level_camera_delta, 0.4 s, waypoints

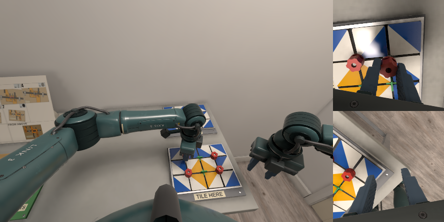R 300 454 211, -1 100 1, 86 1 -52, 42. L 78 506 301, 0 100 0, 23 0 97, 25. Base. Head 0 42. Camera 572, 0 67 74, 100 0 0

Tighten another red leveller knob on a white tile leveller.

R500500500 L500508501499481500475 B500500500 E500500
